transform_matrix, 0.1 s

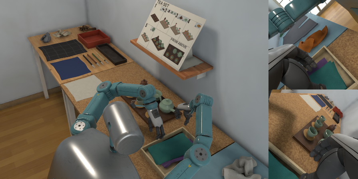R 662 41 142, 0 0 -100, 8 100 0, 44, tips 15 17 124, 21 77 125, 4 76 126. L 477 55 142, 0 0 -100, 8 100 0, 45, tips 15 -17 125, 21 -76 126, 4 -77 126. Base. Camera -183 -616 1098, 50 64 -59, 79 -61 1
right matrix: -0.997 0.076 -0.003 0.662 0.076 0.997 -0.001 0.041 0.002 -0.002 -1.000 0.142; gripper: 0.044; thumb: 0.015 0.017 0.124; index: 0.021 0.077 0.125; middle: 0.004 0.076 0.126
left matrix: -0.997 0.083 -0.005 0.477 0.083 0.997 0.005 0.055 0.005 0.004 -1.000 0.142; gripper: 0.045; thumb: 0.015 -0.017 0.125; index: 0.021 -0.076 0.126; middle: 0.004 -0.077 0.126
base: 0.000 0.000 0.000

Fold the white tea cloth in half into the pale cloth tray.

right matrix: -0.997 0.076 -0.002 0.662 0.076 0.997 -0.004 0.042 0.002 -0.004 -1.000 0.142; middle: 0.004 0.077 0.126
left matrix: -0.997 0.082 -0.004 0.477 0.082 0.997 0.002 0.057 0.004 0.002 -1.000 0.142; thumb: 0.015 -0.016 0.125
base: -0.008 0.035 0.000
